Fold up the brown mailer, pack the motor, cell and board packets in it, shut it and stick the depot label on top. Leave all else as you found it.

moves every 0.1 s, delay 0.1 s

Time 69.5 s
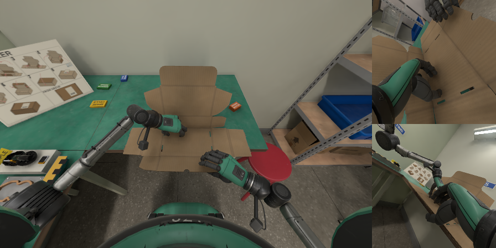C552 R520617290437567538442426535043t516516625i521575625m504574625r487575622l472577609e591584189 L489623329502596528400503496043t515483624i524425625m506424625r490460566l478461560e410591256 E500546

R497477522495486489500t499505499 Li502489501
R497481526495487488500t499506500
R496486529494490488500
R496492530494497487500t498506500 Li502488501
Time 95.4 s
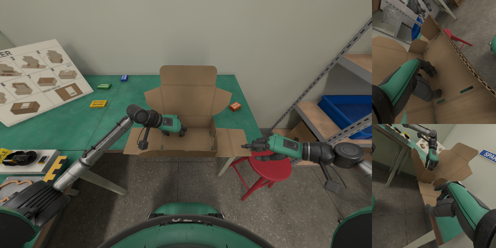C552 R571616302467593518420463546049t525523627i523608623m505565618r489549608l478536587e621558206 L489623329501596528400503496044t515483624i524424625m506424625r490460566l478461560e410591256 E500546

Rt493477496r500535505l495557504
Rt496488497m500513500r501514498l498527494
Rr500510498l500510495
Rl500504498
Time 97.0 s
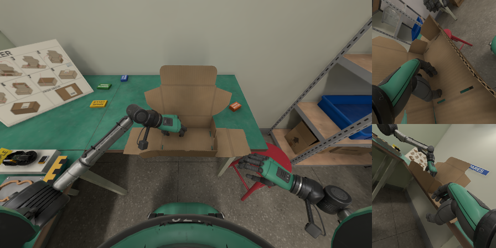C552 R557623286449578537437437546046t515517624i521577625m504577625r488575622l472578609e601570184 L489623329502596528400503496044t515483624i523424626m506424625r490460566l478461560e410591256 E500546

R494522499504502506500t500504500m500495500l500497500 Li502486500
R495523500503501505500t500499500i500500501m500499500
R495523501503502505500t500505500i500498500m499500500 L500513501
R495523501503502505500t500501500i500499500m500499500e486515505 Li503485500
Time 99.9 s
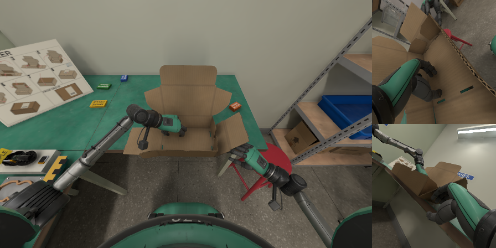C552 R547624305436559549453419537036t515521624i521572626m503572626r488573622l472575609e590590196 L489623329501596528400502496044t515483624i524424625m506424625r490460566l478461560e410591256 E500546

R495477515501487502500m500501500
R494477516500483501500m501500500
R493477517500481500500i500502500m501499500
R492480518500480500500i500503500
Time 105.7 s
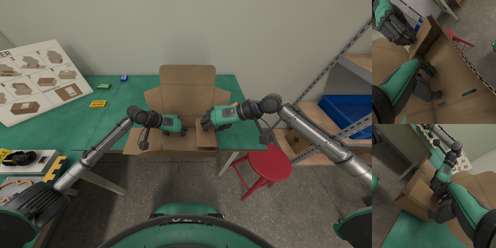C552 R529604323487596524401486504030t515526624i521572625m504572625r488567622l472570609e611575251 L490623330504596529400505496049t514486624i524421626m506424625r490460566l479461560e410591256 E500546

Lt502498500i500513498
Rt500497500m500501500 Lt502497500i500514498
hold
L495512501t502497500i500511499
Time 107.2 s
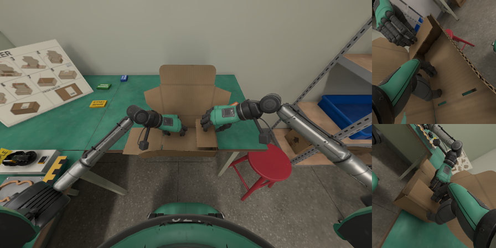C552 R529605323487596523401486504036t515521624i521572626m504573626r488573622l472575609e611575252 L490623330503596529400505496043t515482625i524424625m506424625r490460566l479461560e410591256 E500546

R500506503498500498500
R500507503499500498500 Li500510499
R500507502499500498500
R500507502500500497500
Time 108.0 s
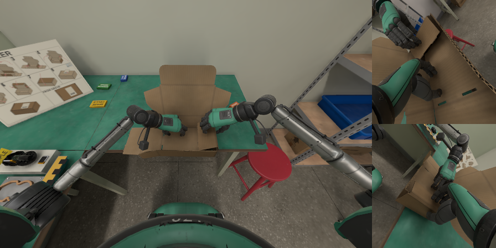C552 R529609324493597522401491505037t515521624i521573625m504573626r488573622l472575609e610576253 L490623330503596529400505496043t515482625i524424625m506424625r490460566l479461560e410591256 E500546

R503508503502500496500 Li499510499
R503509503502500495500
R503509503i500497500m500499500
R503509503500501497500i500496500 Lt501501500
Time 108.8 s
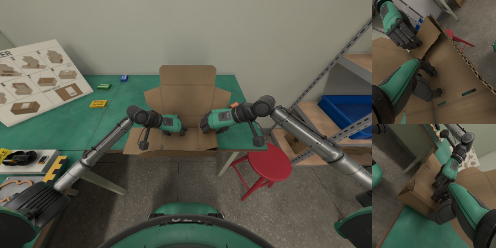C552 R530610324496597525400495504037t515521624i521574626m504572625r488573622l472575609e610576253 L490623330504596529400505496041t516481624i523425625m506424625r490460566l479461560e410591256 E500546

Rm500501500 Li501508499
Lt500503501
Rr500499500
R501502504504501500500t500502500i500497500r500495500l500495500 Lt499504501
R500502507511501501500t500506499i500495499m501498499r500494500l500494500 Lt499505500
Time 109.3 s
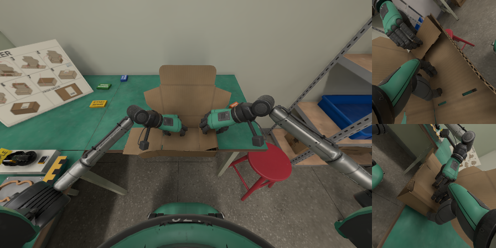C552 R529610324497597525400496504037t515521624i521573626m504573625r488573622l472575609e610576253 L490623330503596529400504496041t516480624i524424625m506424625r490460566l479461560e410591256 E500546

R500502510516502501500t500507499 L495512501i500508499
R500502511517502501500t500506499i500495499m500498500 Lt499506500
R500503512518502500500 Lt499504500
R501505513519502500500r500499500l500499500 Li500507499
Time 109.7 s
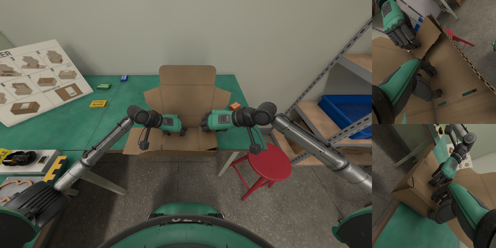C552 R529610327495590543400492505031t516525624i521572625m504571625r488567622l472569609e612576248 L490623330503596529400505496043t515483624i524425625m506424625r490460566l479461560e410591256 E500546

R501504511514501500500
hold
R500502505 Li500506500
hold
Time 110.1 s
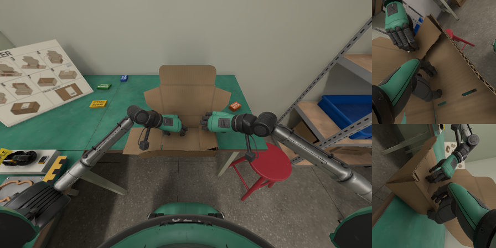C552 R529610331496580559401491505031t516525624i521572625m504570625r488566622l472568609e613576244 L490623330503596529400505496044t515484624i524425625m506424625r490460566l479461560e410591256 E500546

Ri500495499 L499501502500500500500
L499495501499500502500t500501501
Ri500496500 L497485499t500499500i500503500
L492471494499500502500t501497500i500496500
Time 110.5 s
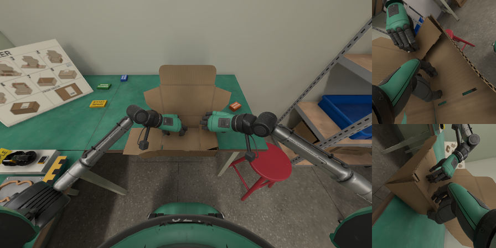C552 R530610331496580559401491505031t516525624i521571625m504570625r488566622l472568609e613576243 L490622330503596529400504496044t514486625i524430625m506424625r490460566l479461560e410591256 E500546

L486460489499500502500i500494501
L478459489497496503500i500495500
Rt499503500 L472465491495489503500
Ri500497500 L470477496494483502500
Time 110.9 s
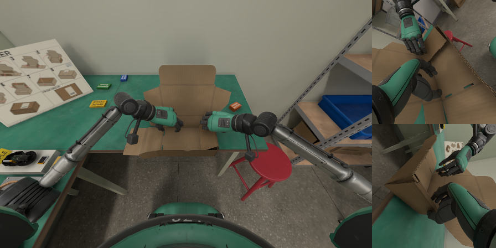C552 R530610331496580560401491505030t516525624i521571625m504570625r488566622l472568609e613576243 L484608326499596527400501493044t515483625i524425626m506424625r490460566l479461560e405587257 E500546

Rt499502500i500498500 L471490502493478500500
Rt499501500 L472499506493475500500
Rt499500500i500499500m500501500 L473503507493474500500
L474504508494474500500
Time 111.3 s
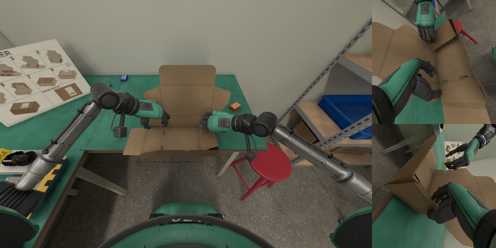C552 R530610331496580560401491505031t515525624i521571626m504570625r488566622l472568609e613576243 L471602326491598516407498464044t515483625i524424625m506424625r490460566l479461560e400584254 E500546

Rt499499500 L474505508494475500500e499502492
Rt500499500i500500499 L474505508494475500500
L474505507493475500500
Ri500499500 L473504507493475500500
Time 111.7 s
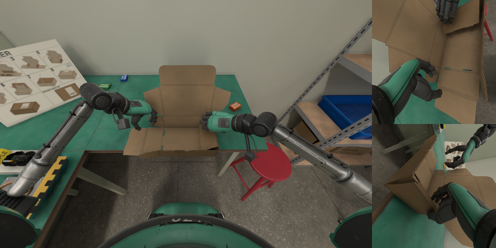C552 R529610331496580559401491505033t515524624i521571625m504571625r488566622l472568609e613576243 L459604329489599502427493432044t515483625i524424625m506424625r490460566l479461560e398584251 E500546

Rt501503499i500497500m500499500 L473504507494475500500
Rt501506499i500496500 L473504507494474500500
L473504507494474500500
Ri500495499m500499499r500499500l500499500 L480503506495481500500
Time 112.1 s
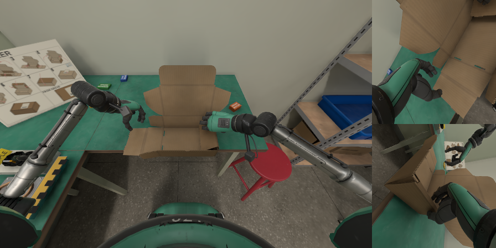C552 R529611331496580559401491505031t515524624i521571625m504571625r488566622l472568609e613576243 L447606331491599487458485411044t515483625i524424625m506424625r490460566l479461560e398584250 E500546

Ri500496500m500499500
Rt500503499 L499500501
Rt500502500i500497500
hold
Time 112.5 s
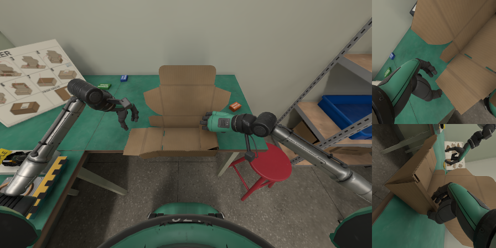C552 R529611331496580559401491505030t515525624i521570626m504569625r488565622l473567609e613576243 L442607332494598482474481406044t515483625i524424625m506424625r490460566l479461560e398584250 E500546

Rt500501500i500498499m500501500 L500501500500500500500
Rt500501500 Li500499500
L500500500t500507501i500489500m500495500r500500501
Lt499525499i499476497m500485499r499497517l500501507
Rt500501500i500498500 Lt499541491i498459489m499466494r497473543l498492531
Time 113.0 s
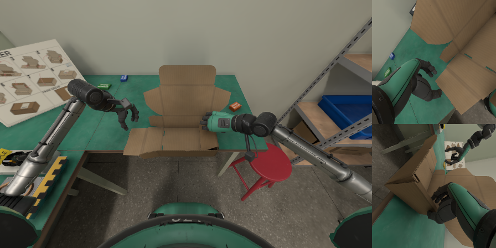C552 R530611331496580559400491505031t515524624i521571625m504570625r488565622l473567609e613576243 L442607332494598482474481405047t515484625i524421625m506423625r490460566l479461560e398584250 E500546

Lt500540486i497462486m498459488r496432543l494457544
Lt499528485i498476488m498464485r497420520l488421521
Lt500514489i499486491r501442498l492425492
Lt501506494m500490493l496460482
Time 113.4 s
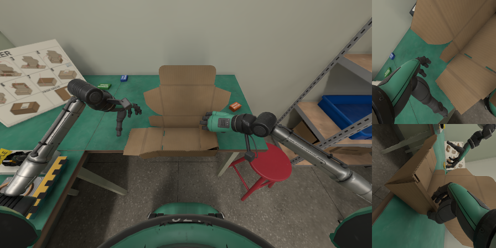C552 R530611331496580559400491505031t515524624i521571625m504570625r488565622l473567609e613576243 L442607332494598482473481406096t515530613i521377612m504379615r486399616l472419606e398584250 E500546

Lt501503496i500496497r501488494l502489490
L502502500500499500500l501495494
Rt500500499 L510512499500496500500
Ri500499500 L518520498500493499500
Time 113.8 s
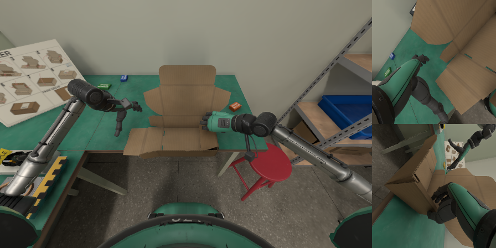C552 R530611331496580559400491505031t515524624i521571625m504570625r488565622l473567609e613576243 L443607332494598482474481405096t515536606i521370607m504370608r488371606l470378587e398584250 E500546

L523517498500492499500
Rt500503500i500497500 L525511497500492500500
Rt501507500i500496500m500499500 L525506496501494500500
Rt501506499i500496499 L522503493501496500500
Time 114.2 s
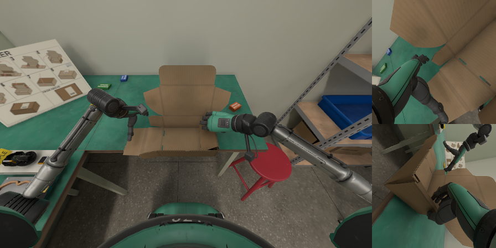C552 R530611331496580559400491505032t515524624i521571625m504570625r488565622l473567609e613576243 L452614331497598481485481403096t515536606i521370607m504370608r488369605l469375583e404589250 E500546

Ri500495499m500498500 L515501489500497500500
Rt500503499i500496499m500499500 L508500487
Rt500501500i500497500 L505500485499499500500
Rt500501500i500498500m500501500 L504500484500499500500
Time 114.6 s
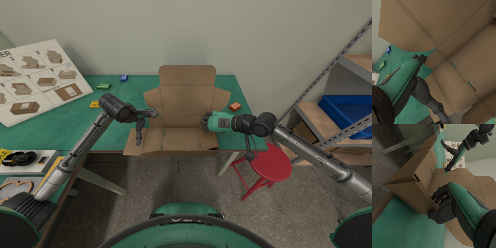C552 R530611331496580559400491505029t515525624i521570625m504569625r488565622l473567609e613576243 L458614327498598482489482402096t515536606i520370607m504370608r488369605l469375583e406591249 E500546

Rt500501500 L504500484500499500500
Rt500501500 L504501484499498500500i502502501
Ri500499500 L503501484
Rt501500500 L502501486499499501500i502503502
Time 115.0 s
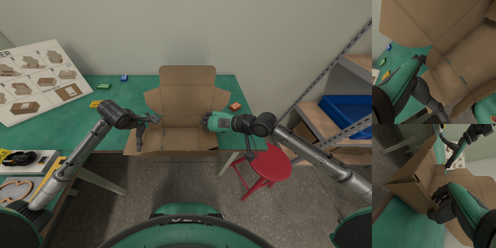C552 R530611331496580559400491505031t515525624i521570625m504570625r488565622l473567609e613576243 L460614320499598482492482402096t515536606i520368606m504370608r488369605l469375583e405592245 E500546

Rm500501500 L501500491
L501500497
hold
Rt500501500 Li500502502
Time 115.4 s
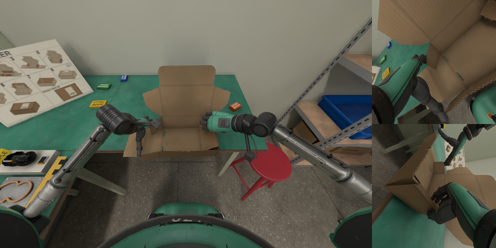C552 R530611331496580559400491505032t515524624i521570626m504570625r488565622l473567609e613576243 L461614316498598481494481402096t515536606i522370607m504370608r488369605l469375583e405592243 E500546

Ri500498500 L501500500500499500500
Rt500502500m500499500 L504500499500494500500
L508500498500490500500
Rt500501500 L509500498501489500500
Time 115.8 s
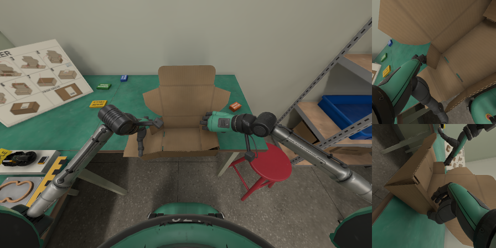C552 R530611331496580559400492505031t515524624i521570626m504570625r488565622l473567609e613576243 L462614316500598481500481402096t515536606i521370607m504370608r488369605l469375583e406593243 E500546

L509501498501488500500
Ri500499500m500501500 L509501498501488500500
L509501499502490501500i500501500
Rt501500500 L508502499506494501500
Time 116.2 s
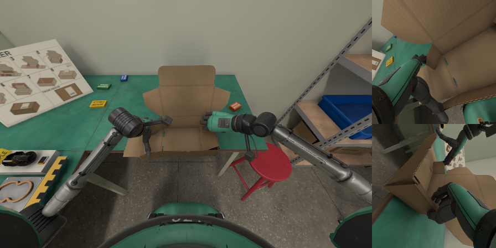C552 R530611331496580559400492505031t515524624i521570626m504570625r488565622l473567609e613576243 L466614315503599484517483403096t515536606i521371608m504370608r488369605l469375583e411596244 E500546

L506504500508497502500
L505503503507500502500i501500500
L505503506504502501500i501499500
L505504507503503501500
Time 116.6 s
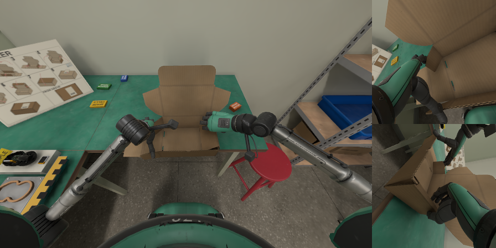C552 R530611331496580560400492505032t515524624i521570626m504571625r488565622l473567609e613576244 L468615316502600493521493403096t513537605i520372607m504370608r488369605l469375583e413597243 E500546

R500502501500500500500 L505505507t504500501
L504505505i502500500
Lt507499501
R501501501
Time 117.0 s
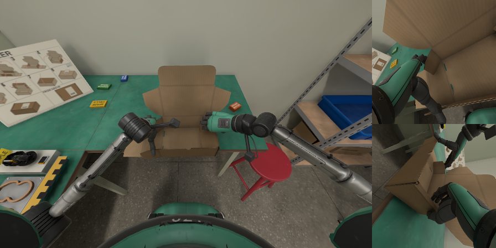C552 R530611331496580560400491505032t515524624i521570626m504571625r488565622l473567609e613576243 L469614318501600493519493402096t511537606i520370607m504370608r488369605l469375583e414597245 E500546

Lt508499501
Lt508499502
R500500501 Lt509499502
R500498501t500499500i500501500m500501500r500501500l500501500 L501504501
R500497501t500498500i500502500m500502500r500502500l500502500 L501503501t509499501
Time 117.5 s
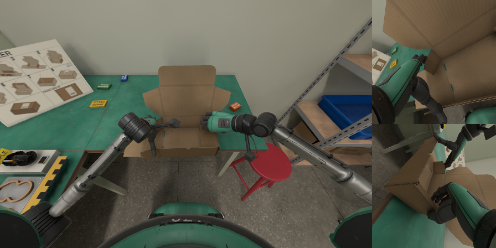C552 R530611331496580560400492505032t515524624i521570626m504571625r488565622l473567609e613576243 L469615318501600493519493402096t513537606i521370607m504370608r488369605l469375583e414597245 E500546

R500498501t500498500i500502500m500503500r500503500l500503500 L501503501
R500499501t500498500i500502500m500501500 Lt508499501
hold
hold
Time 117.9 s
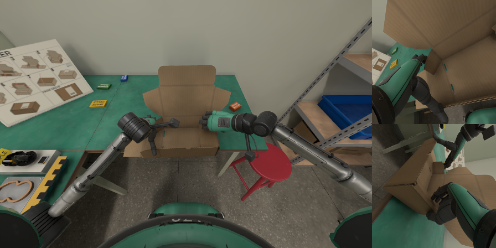C552 R529610331496580560400492505036t515521624i521572626m504573625r488568622l473570609e613576244 L469614318501600494518493402096t515537606i521370607m504370608r488369605l469375583e413596244 E500546

hold
Ri500501500 Lt507498501
hold
hold
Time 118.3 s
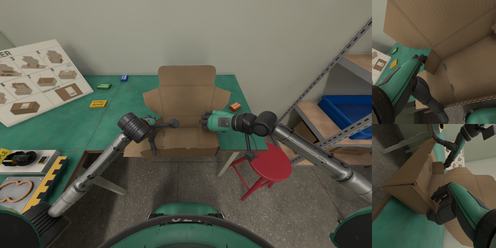C552 R529609331496580560400492505037t515521624i521573626m504573625r488568622l473570609e613576244 L469614318501600494518494402096t516537606i521370607m504370608r488369605l469375583e413596244 E500546

R500500500
hold
hold
Lt505497503i502502503
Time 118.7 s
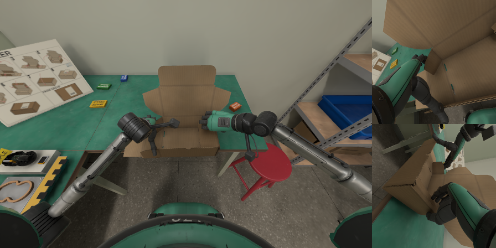C552 R529609331496580560400492505038t515520624i521573626m504573625r488568622l473570609e613576244 L469614318501600494518494402096t516537605i521370607m504370608r488369605l469375583e413596244 E500546

Lt501497504i501504505
Li501504504
hold
Ri501499500 Lt504498502i502501500
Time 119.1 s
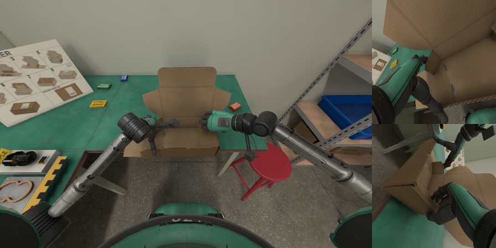C552 R529609331496580560400492505038t515520624i521574626m504573625r488568622l473570609e613576244 L469614318501600494519494402096t514536607i521372610m504370608r488369605l469375583e413596244 E500546

Li502500500
hold
Ri500499500
hold
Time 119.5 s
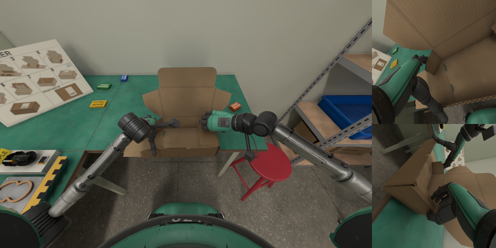C552 R529609331496580560400491505038t515520624i521573626m504573625r488568622l473570609e613576244 L469614318501600494519494402096t514536607i522373610m504370608r488369605l469375583e413596244 E500546

hold
L501504499500500500500
Ri500499500 L500505498498500500500
L500505497497500501500
Ri500499500 L500505497498500501500
hold
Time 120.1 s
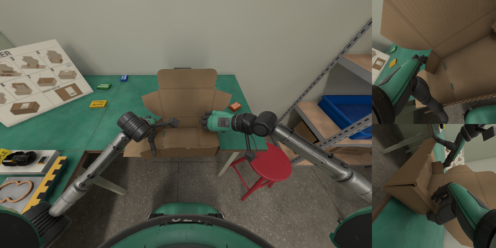C552 R529609331496580560400491505038t515520624i521573626m504573625r488568622l473570609e613576243 L469615317502600491519491402096t515535608i522372610m504370608r488369605l469375583e414597245 E500546

Ri500499500
hold
Rt500501500
R501501501i500498500m500498500r500497500l500497500
R501504502501499499500i500499500m500495500r500495500l500495500
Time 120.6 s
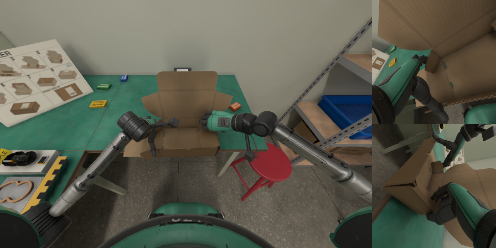C552 R529609331496580560400491505038t515520624i521573626m504573625r488568622l473570609e613576243 L469615317502599490519490402096t515535608i522372610m504370608r488369605l469375583e414597245 E500546

R502508503501498498500r500495500l500495500
R502509503501498497500m500495500r500495500l500495500
R502510503502498497500m500495500r500495500l500495500
R503510503502498497500m500495500r500495500l500495500
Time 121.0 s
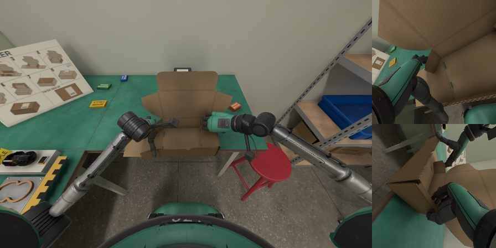C552 R530612332497579561400494503034t515521625i521571626m504567625r488562622l473565609e613576244 L469615317502599490519490402096t515535608i522372610m504370608r488369605l469375583e414597245 E500546

R503510503501499497500m500498500r500495500l500494500
R503509503t500509498i500495499r500504500l500504500
R503509503500500498500
R504510502499500498500t500510498i500494499m500498499r500503500l500504500
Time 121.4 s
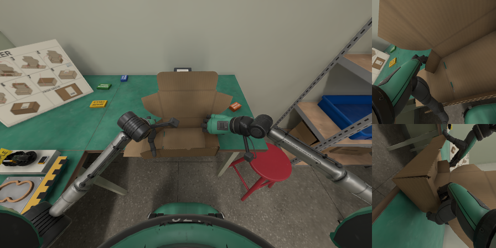C552 R531615333498578562400497501030t515523624i521571625m504564625r488559622l473560610e613577244 L469615317502599490519490402096t515535608i522372610m504370608r488369605l469375583e414597245 E500546

R504509502499500498500t500507499i500496499r500499499
R503506501t501506499i500496499m501497499l500498500
Rt501505499i500496499m501496499
Rt501505499i500496500l500498500
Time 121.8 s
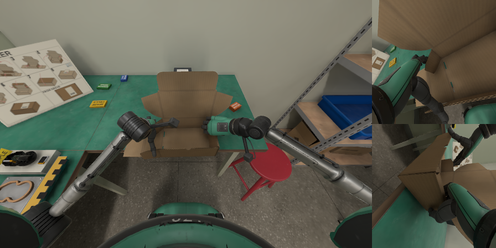C552 R532618333500579562400500501016t516533622i521565624m504563624r488561621l473563609e612577244 L469615317502599490519490402096t515535608i522372610m504370608r488369605l469375583e414597245 E500546

Rt500506499i500496500m500496500
Rt500506499i500496500m500496500
Rt501508498i500495499m500495499l500498500
Rt501509497i500495498m500494498l500497500
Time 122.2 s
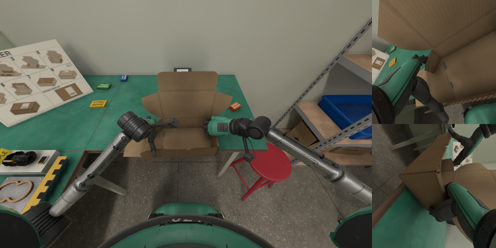C552 R532619333500579562400500501009t516537622i521561624m504560625r488561621l473562609e612577244 L469615317502599490519490402096t515535608i522372610m504370608r488369605l469375583e414597245 E500546

Rt501510497i500495499l500497500
Rt501511496m500494499r500499500
R499503501t502513496i500495499l500498499
R500506501m500494498
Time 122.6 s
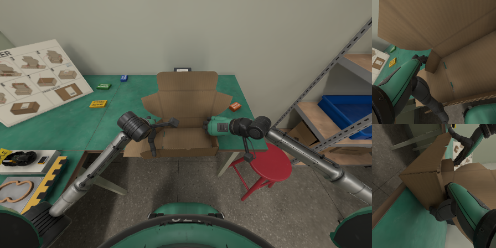C552 R532619333500579562400500501005t515538622i521558624m504558625r488560621l473559610e612577244 L469615317502599490519490402096t515535608i522372610m504370608r488369605l469375583e414597245 E500546

R500508501t501511497
R500511501t502509497i500498499m500495498l501500500
R500513501t502508498i500499500m501496499l501500500
R501515501t503507498
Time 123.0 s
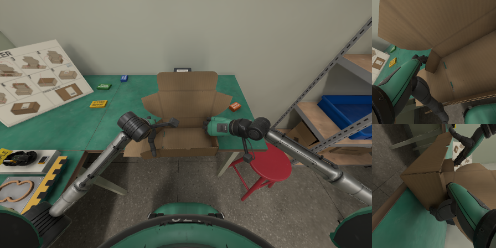C552 R532620334500578563400500501005t514537622i521557624m503557624r488560621l473559609e612577244 L469615317502599490519490402096t516535608i522372610m504370608r488369605l469375583e414597245 E500546

R501514502m501497499l500501500
R501512501t505508498
R501512501t503506498
hold
